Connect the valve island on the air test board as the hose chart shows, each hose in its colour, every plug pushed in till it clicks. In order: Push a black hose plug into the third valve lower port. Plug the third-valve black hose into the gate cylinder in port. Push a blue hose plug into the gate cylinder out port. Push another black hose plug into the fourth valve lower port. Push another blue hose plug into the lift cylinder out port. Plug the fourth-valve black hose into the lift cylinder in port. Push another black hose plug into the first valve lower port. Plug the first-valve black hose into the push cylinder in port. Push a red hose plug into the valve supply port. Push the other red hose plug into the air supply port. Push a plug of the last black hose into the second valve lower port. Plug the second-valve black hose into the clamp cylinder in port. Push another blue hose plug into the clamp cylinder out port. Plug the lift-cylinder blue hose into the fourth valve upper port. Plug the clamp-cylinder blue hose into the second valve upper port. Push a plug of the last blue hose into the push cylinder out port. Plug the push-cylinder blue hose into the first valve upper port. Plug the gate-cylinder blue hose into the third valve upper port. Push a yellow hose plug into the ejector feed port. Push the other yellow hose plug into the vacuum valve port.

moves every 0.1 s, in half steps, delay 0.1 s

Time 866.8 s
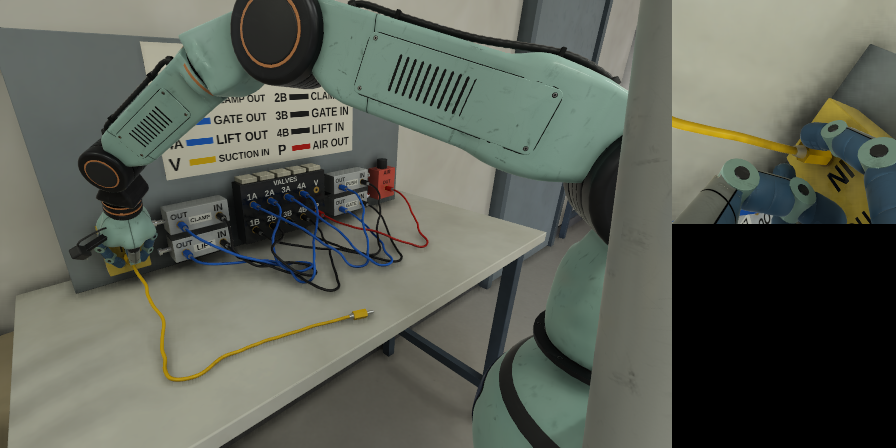C522 R396583409472589535444455570033t500528602i519511647m481511647e487488359

R566432470490520501500
R583430464487532504500
R599440468483544506500
R610458475480552502500
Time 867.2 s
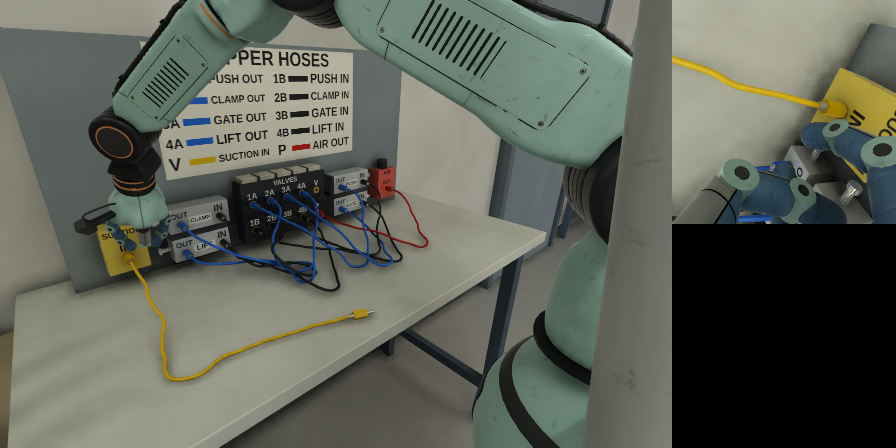C522 R410570403474591533456458580033t500528602i520511646m481511647e496469356

R616478481479558501500
R622492486479562501500
R625498489482566502500
R625500489484570501500
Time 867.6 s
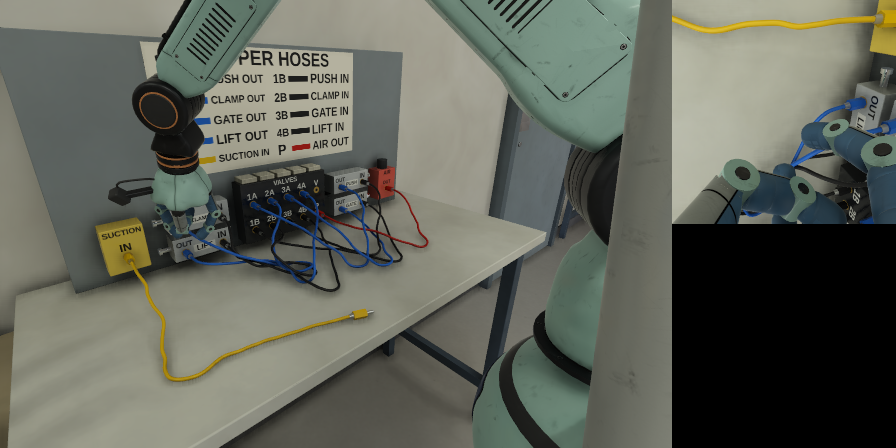C522 R435564398484594529495470595033t500528602i520511646m481511647e510453354

R623500489485572501500
R623500489487574500500
R625502489489574499500
R625504489491574499500
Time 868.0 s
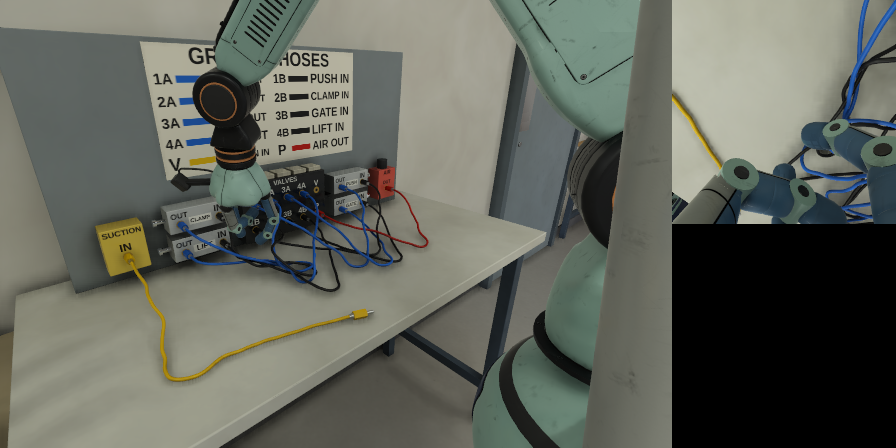C522 R462564394495597524546481587033t500528602i520511646m481511647e522443353

R623510489492572496500
R621522490493568492500
R606544490493562485500
R588564492493554484500
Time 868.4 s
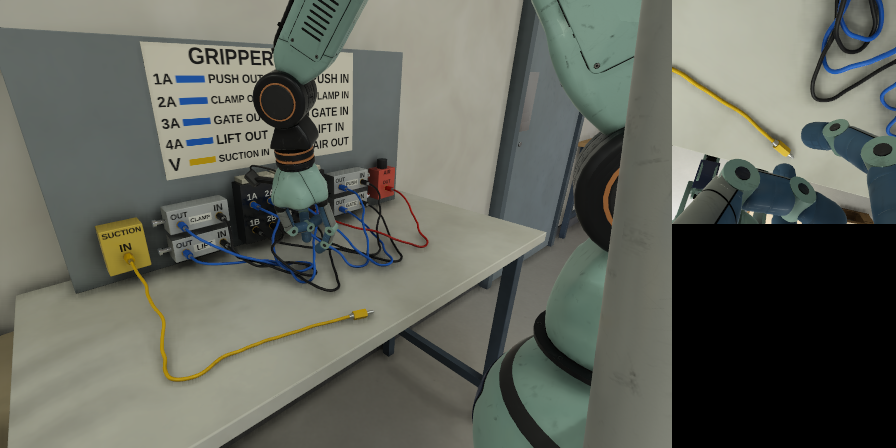C522 R489566391508598517583484553033t500528602i520511646m481511647e532438352

R566572495493538484500
R546564498494520487500
R525538498496508493500
R508512498
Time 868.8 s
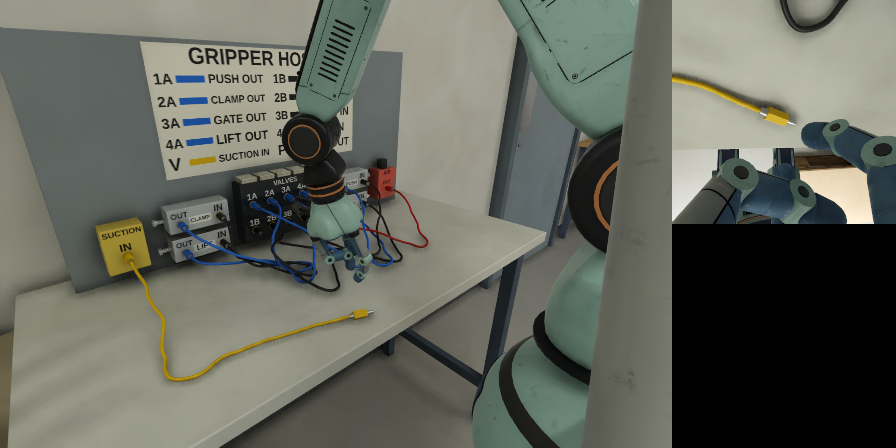C522 R505580390522597507593477527033t500528602i520511646m481511647e526444360

hold
hold
R498526494499498503500
R498554488499496504500
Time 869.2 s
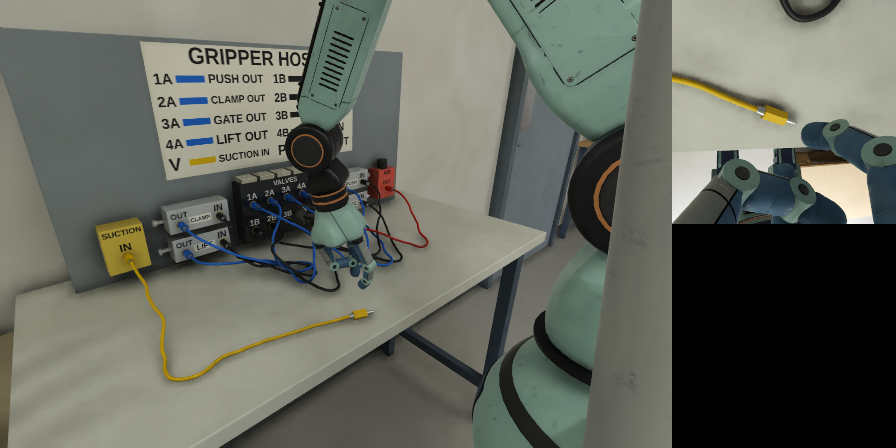C522 R506582389523597506593476527033t500528602i520511646m481511647e525445361

R499564485500496506500
R498558488498496507500
R500548494
R501534497
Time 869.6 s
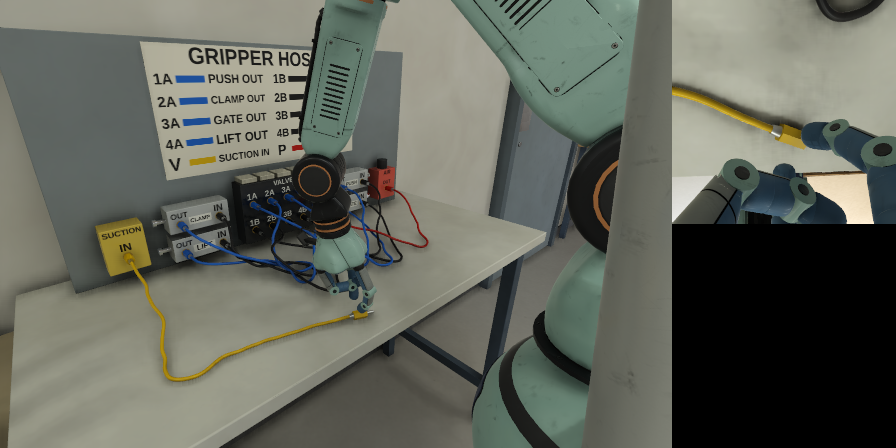C522 R506594387519598506593480530033t500528602i520511646m481511647e519452365

R500518500
R500504500
hold
hold
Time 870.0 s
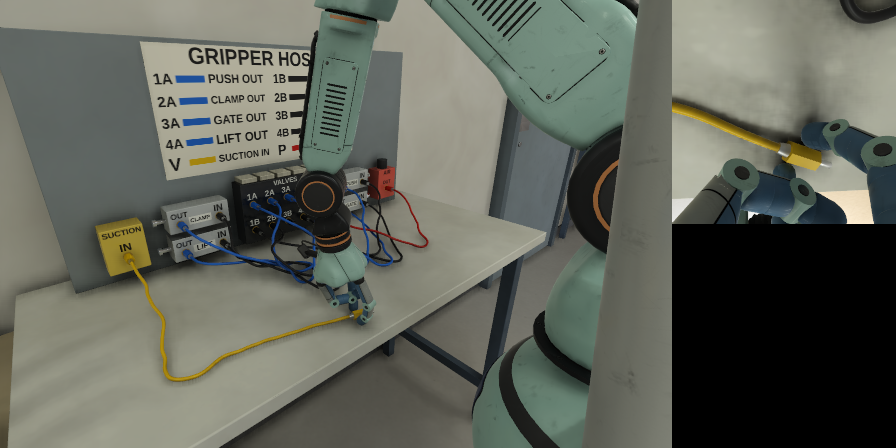C522 R506599386519598506593481530033t500528602i520511646m481511647e516455367

R500500500i494497501m507496500
Ri487493493m513492493
Ri487493493m513492493
Ri487493493m513492493
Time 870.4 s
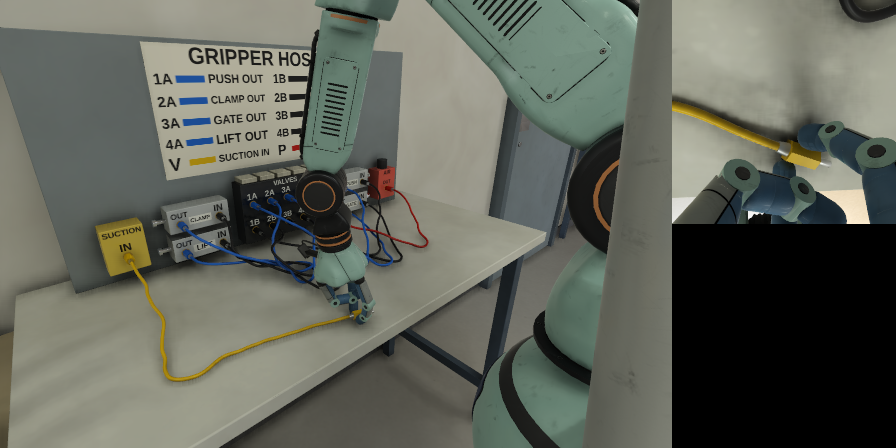C522 R506599386518598506593481530025t500528602i515509646m486508646e516455367

Ri487494492m513494492
Ri486496492m514497492
Rm514499492
Rt500500498i486499493
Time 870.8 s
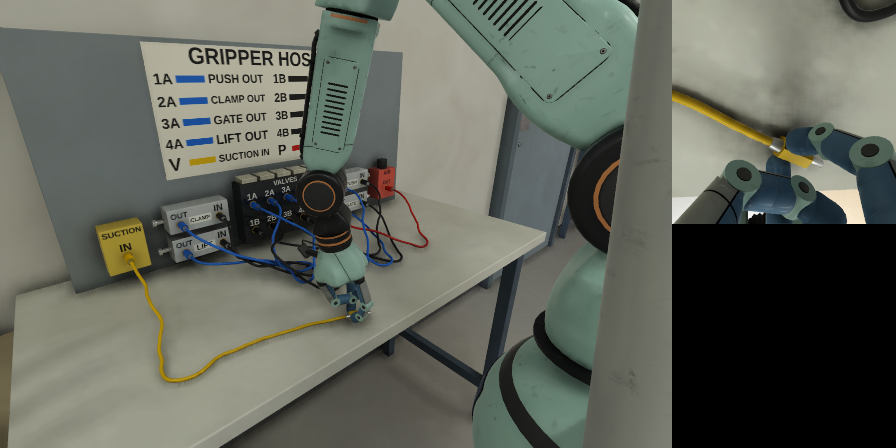C522 R506599386518598506593481530019t500528602i512503642m489501643e516455367

Rt500499497
Rm514500493
hold
hold
R500492500
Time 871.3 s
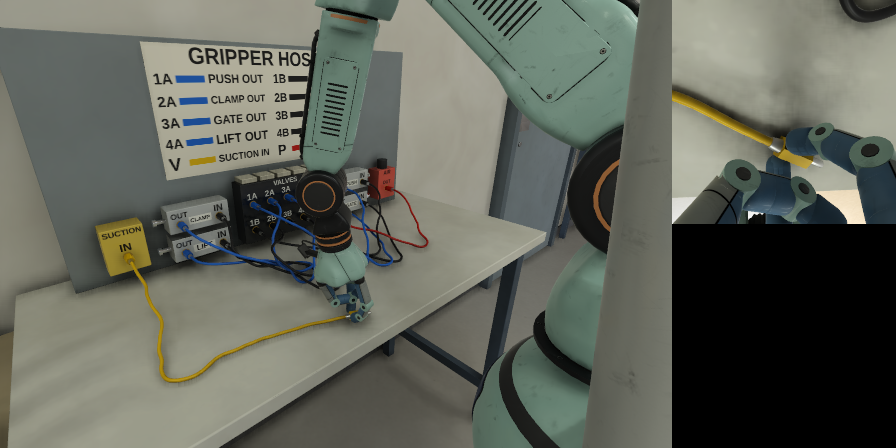C522 R506599386518598506593481530018t500527599i512503642m489502643e516455367

R498484501
R498476501
R500472500
R500480500
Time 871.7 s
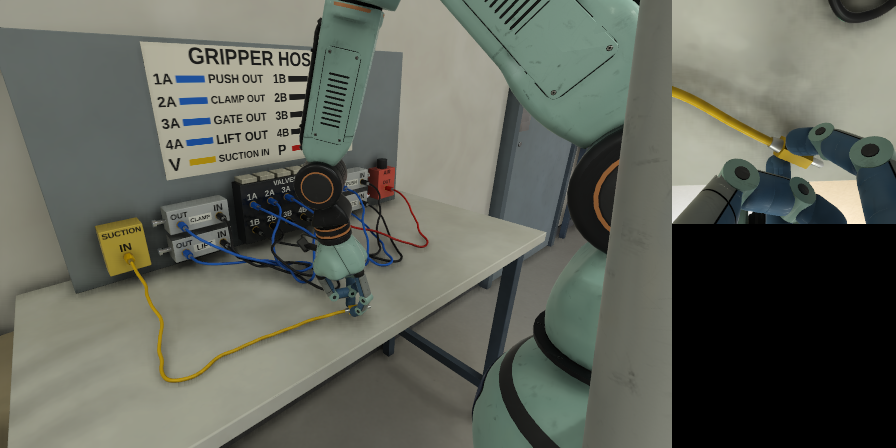C522 R505595386518598506593481530018t500527599i512503642m489502643e518452366

R500494500
hold
hold
R507480515504488488500
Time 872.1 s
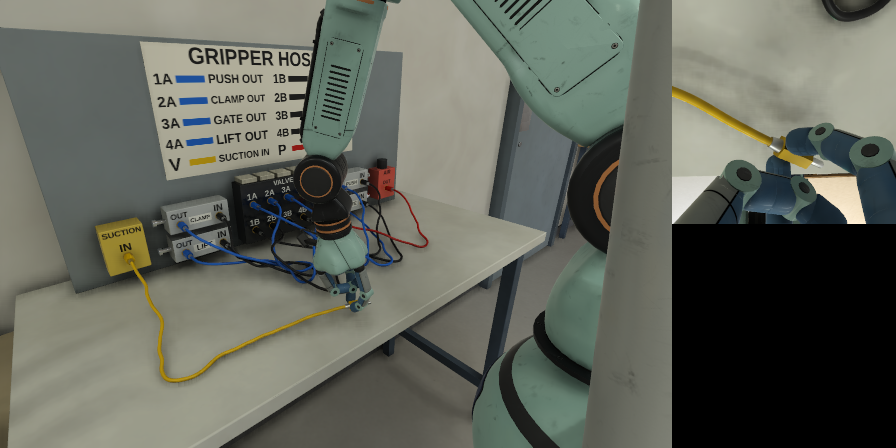C522 R505593386518598506593481530018t500527599i512503642m489502643e520451365

R515458533511474475500
R521438552512464479500
R524426566508460487500
R524420579505456490500
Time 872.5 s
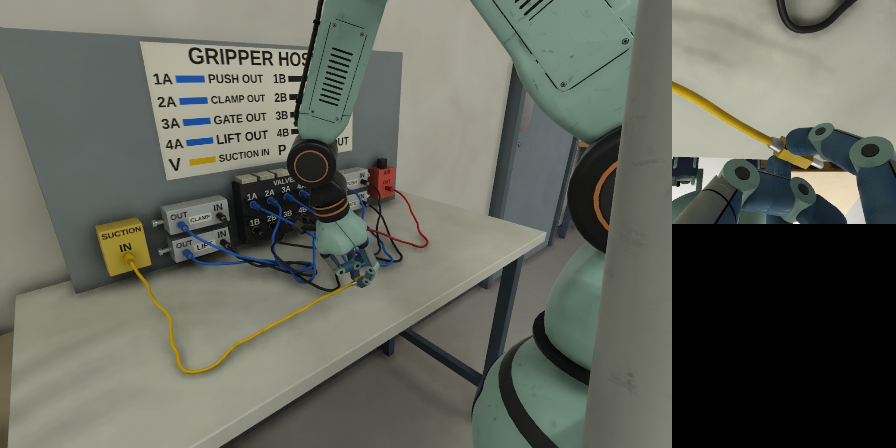C522 R509583395528594517582467547018t500527599i512503642m489502643e522447362

R520422586506452492500
R514428594506450494500
R508436601504452494500
R501446605503452497500
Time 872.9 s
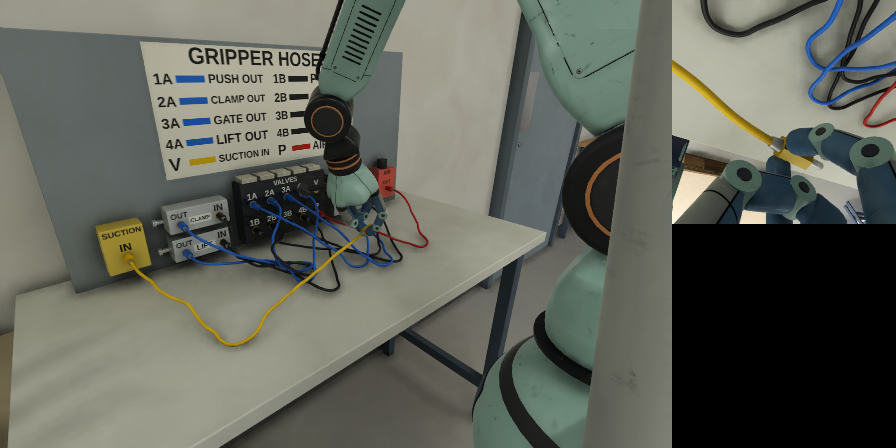C522 R513566415524592530559462571018t500527599i512504642m489502643e534440359

R494454609502450499500
R485466610502448499500
R476478607502446499500
R462494597500444500500
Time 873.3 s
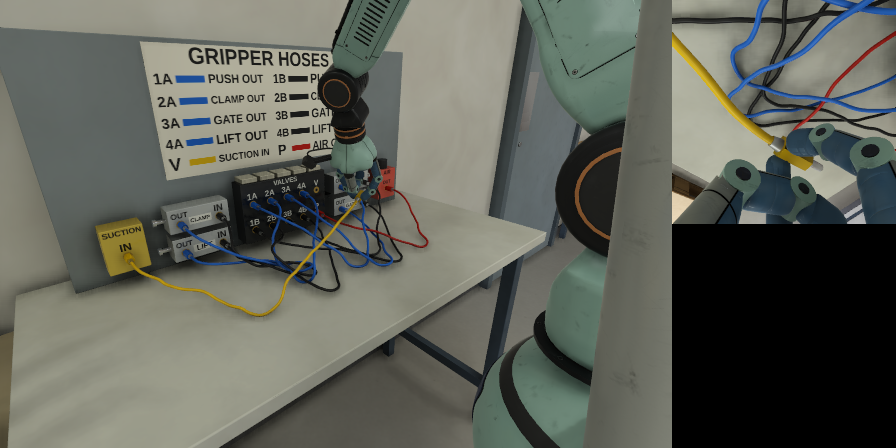C522 R511557439512592538527460588018t500527599i512504642m489502643e539439363

R454506584500444500500
R454516572499448504500
R456520559499454509500
R462520544496462514500
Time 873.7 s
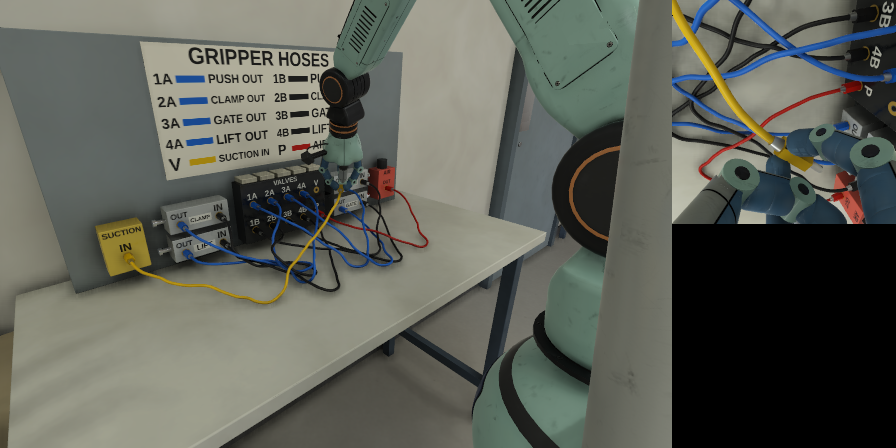C522 R502559457495592538492461592018t500527599i512504642m489502643e537446373

R468520536495468516500
R467520534495468518500
R465522535494468521500
R465524535492470520500
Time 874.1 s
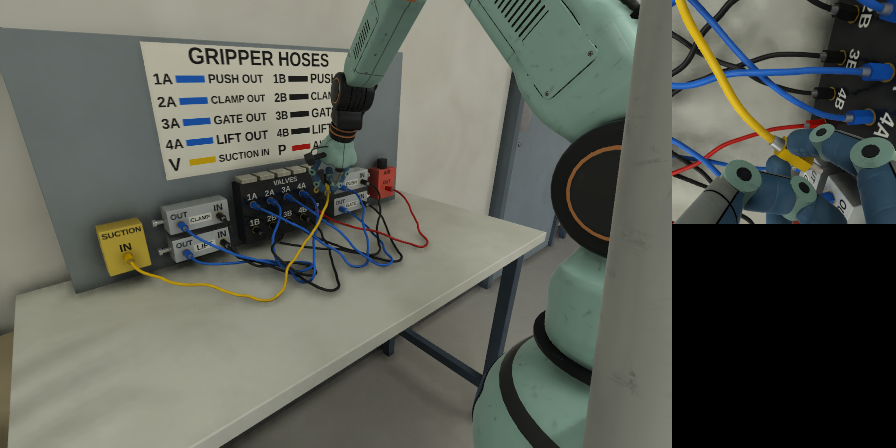C522 R494563466476592532473462589018t500527599i512504642m489502643e537452381

R466522530493474517500
R478514518496484512500
hold
hold
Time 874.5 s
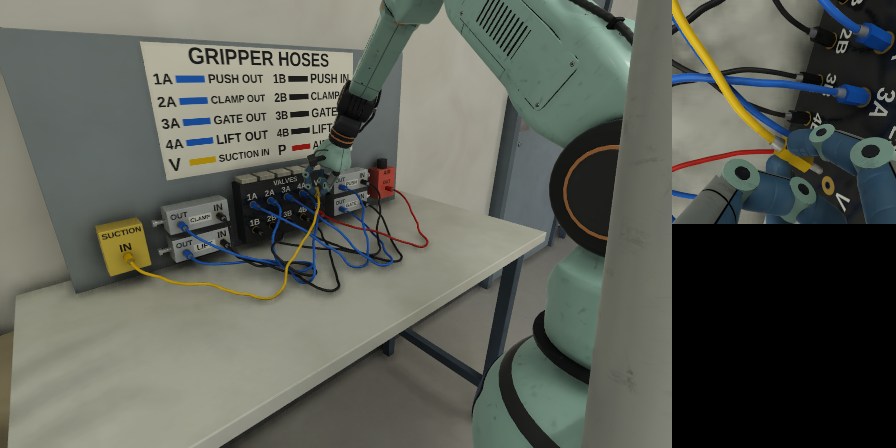C522 R489566471463590523463463585018t500527599i512504642m489502643e537460390

hold
hold
hold
R500506513
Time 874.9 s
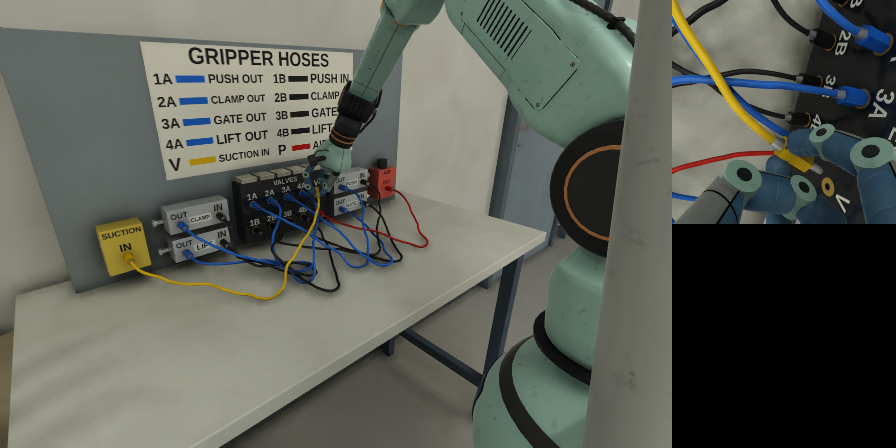C522 R489566471463590523464463585018t500527599i512504642m489502643e537460390

R500510527
R500512534
R500512534
R500510532
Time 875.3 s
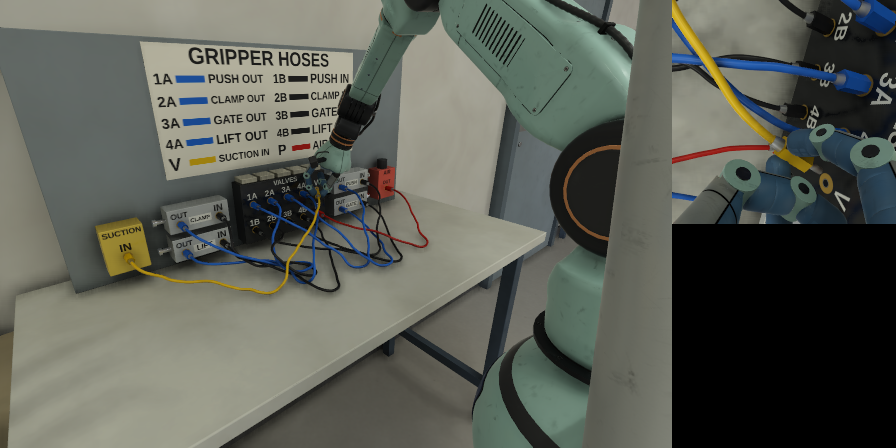C522 R489568477463590523463463585018t500527599i512504642m489502643e537464393

R502510531
R502512531
R500512527
R499508517
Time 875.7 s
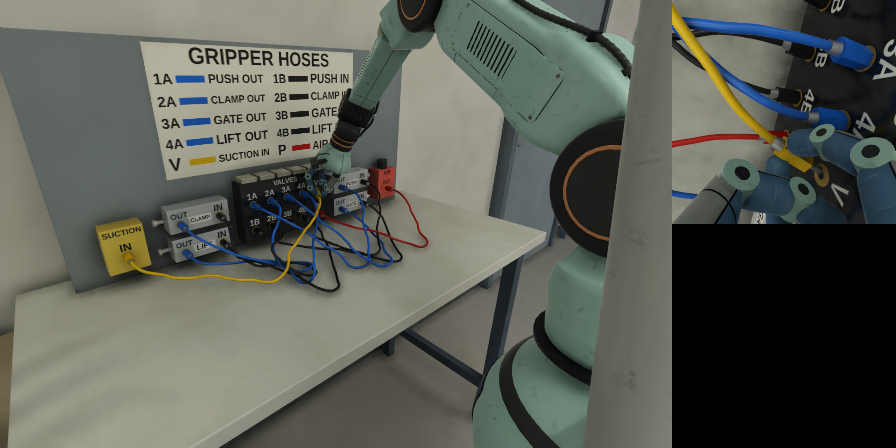C522 R489571483463590523463463585018t500527599i512505642m489502643e537470398

R500502506
hold
hold
hold
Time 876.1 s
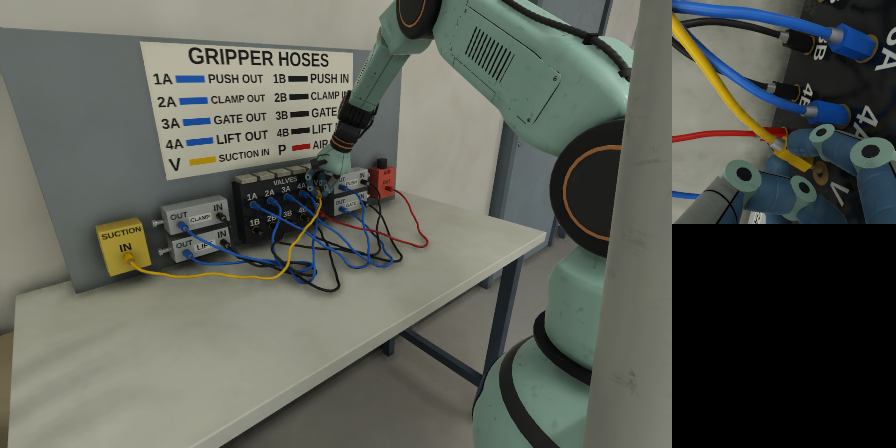C522 R489571485463590523463463585018t500527599i512505642m489502643e537472399

hold
hold
hold
hold
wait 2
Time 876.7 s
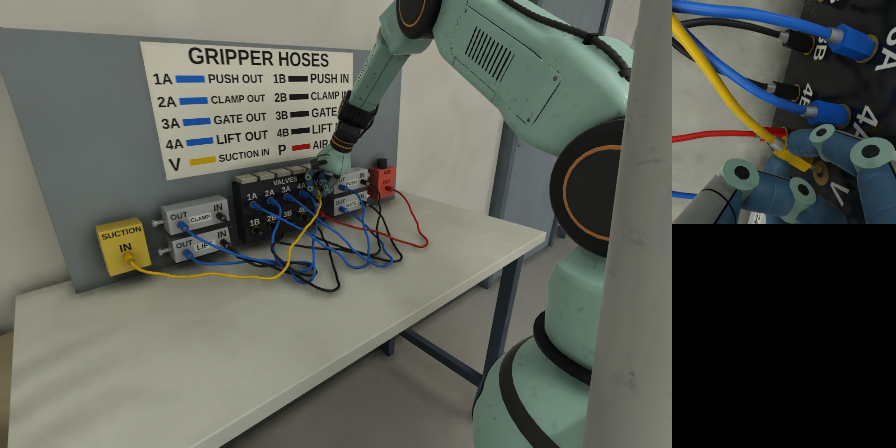C522 R489571485463590523464463585018t500527599i512505642m489502643e537472399

hold
hold
hold
hold
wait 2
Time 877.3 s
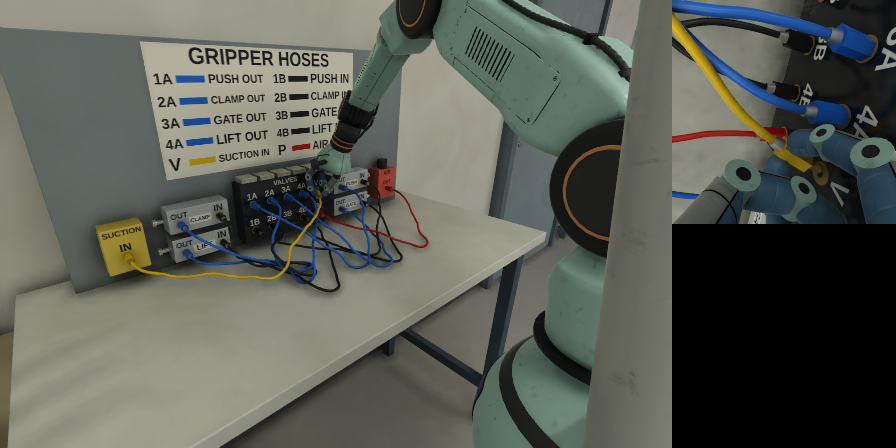C522 R489571485463590523464463585018t500527599i512505642m489502643e537472399

hold
hold
hold
hold
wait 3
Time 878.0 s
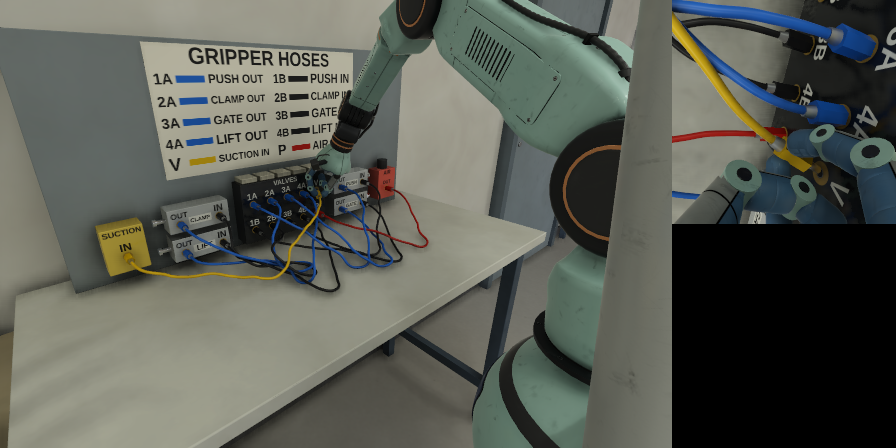C522 R489571485463590523464463585018t500527599i511505642m489501642e537472399

hold
hold
hold
hold
hold
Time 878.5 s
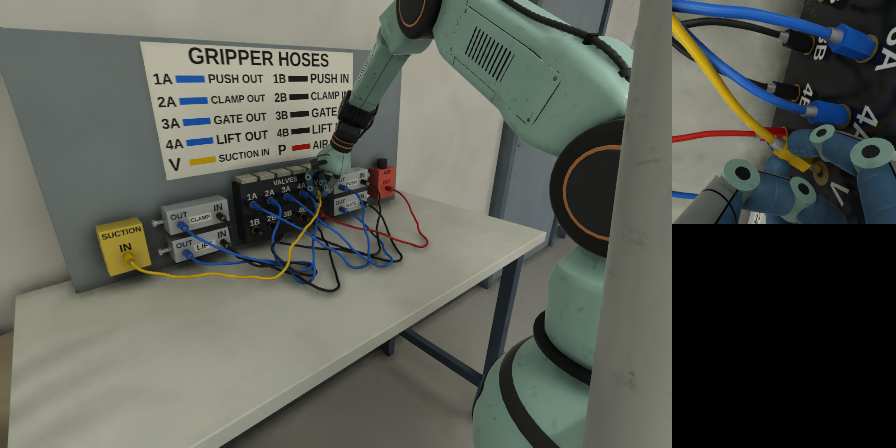C522 R489571485463590523464463585018t500527599i511505642m489501642e537472399

hold
hold
hold
hold
hold
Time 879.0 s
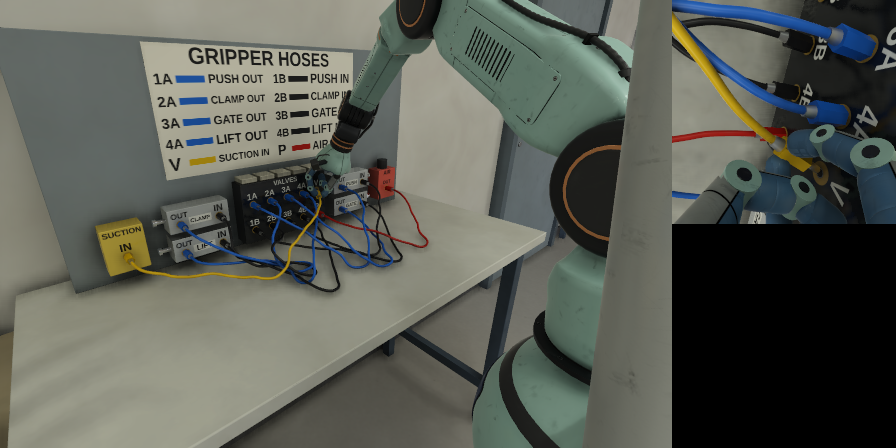C522 R489571485463590523464463585018t500527599i511505642m489501642e537472399

hold
hold
hold
hold
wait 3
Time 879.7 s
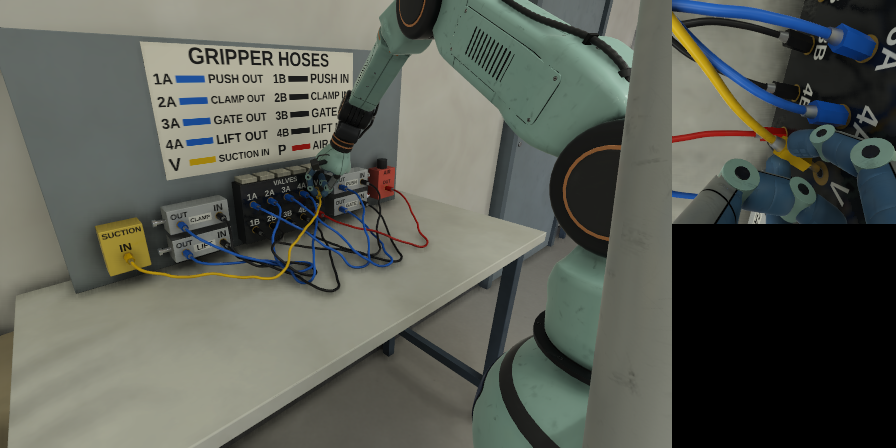C522 R489571485463590523464463585018t500527599i511505642m489501642e537472399

R499502503
R500504506
R500504506
R500502506
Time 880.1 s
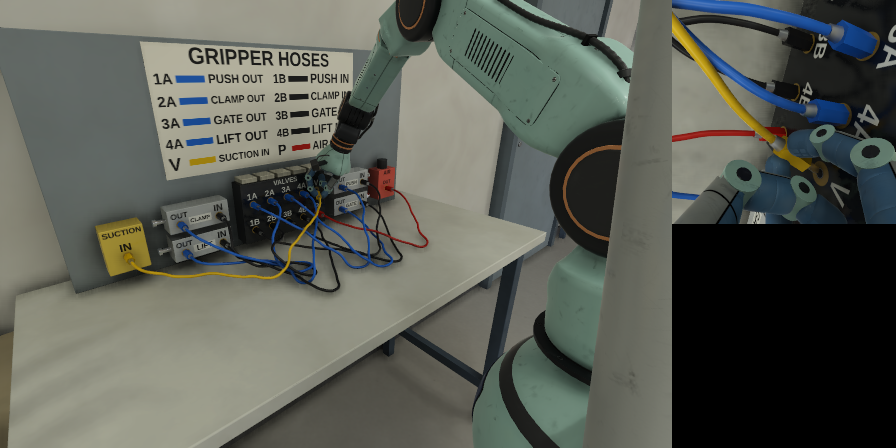C522 R489572486463590523463463585018t500527599i511505642m489501642e537473399

R500498500
hold
hold
hold
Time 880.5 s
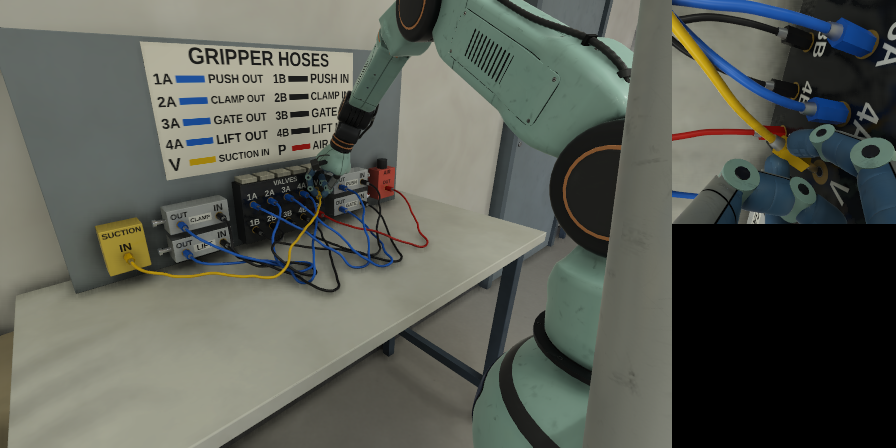C522 R489572486463590523464463585018t500527599i511505642m489500642e537473399

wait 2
R499500503
R497502505500498500500
R500498506499492498500
R502494506499484496500
